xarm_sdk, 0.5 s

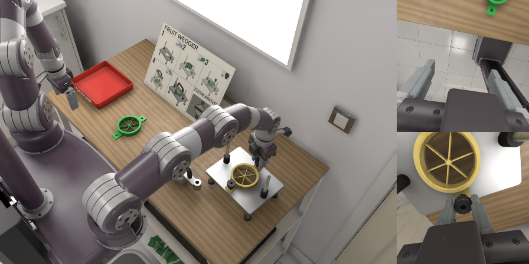R 609 -215 1021, 1 -1 -100, 25 97 -1, 30. L 239 399 1155, 0 1 -100, 0 -100 -1, 94. Base. Camera -82 -601 2129, 44 45 -78, 71 -70 0
right.set_servo_cartesian([608.8, -215.2, 1021.5, -179.6, 0.5, 165.7])
right.set_gripper_position(275)
left.set_servo_cartesian([238.8, 399.1, 1154.7, -179.5, -0.2, -0.1])
left.set_gripper_position(850)
base.move(0.0, 0.0, 0.0)

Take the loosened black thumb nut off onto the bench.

right.set_servo_cartesian([613.2, -158.3, 1055.7, -179.7, 0.7, 136.2])
right.set_gripper_position(0)
left.set_servo_cartesian([239.0, 398.5, 1154.9, -179.5, -0.2, -0.1])
base.move(0.2, -0.2, 0.0)
